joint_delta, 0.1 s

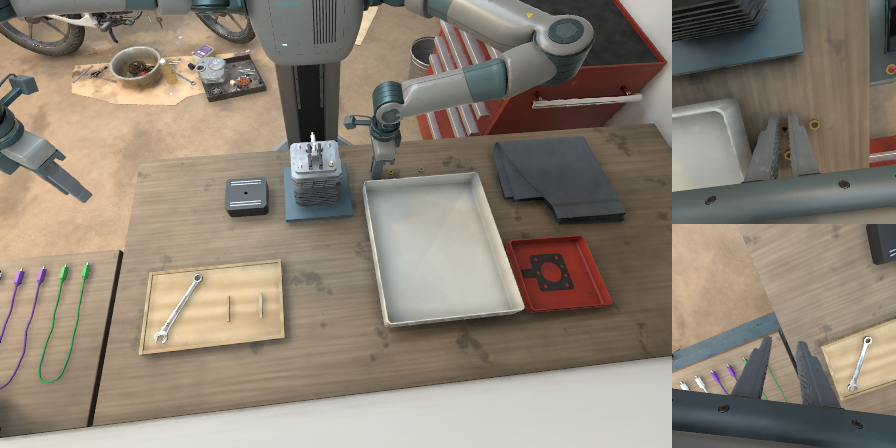R joints 126 67 -115 94 -76 97 -124, 559 -510 226, 0 0 -100, 52 85 0, 33. L joints 98 37 -112 133 -97 73 4, 433 152 14, 0 0 -100, -100 3 0, 12. Torso joints 670. Base. Camera 973 -44 813, -43 7 -90, 12 99 2

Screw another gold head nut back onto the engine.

L533495518502547507516488 B500500500
